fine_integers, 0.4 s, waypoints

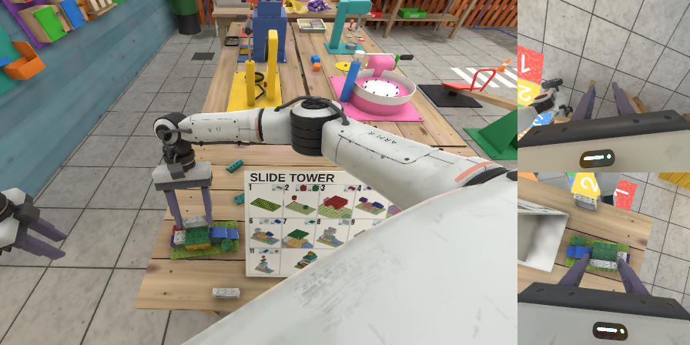R 455 -10 85, -36 15 -92, 37 93 1, 70. L 560 320 79, 0 0 -100, 100 -3 0, 41. Base. Head -29 50. Camera 137 -37 611, 56 -31 -77, -48 -88 0
45518,-1049,8464,-5176,-26998,-1137,7031,56048,31986,7908,22478,21909,38,4056,0,0,0,-5017,8757

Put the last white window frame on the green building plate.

45638,-1173,10521,-5177,-26999,-1140,6993,54592,30280,8038,22764,21615,36,2856,1,-8,-2,-5017,8757
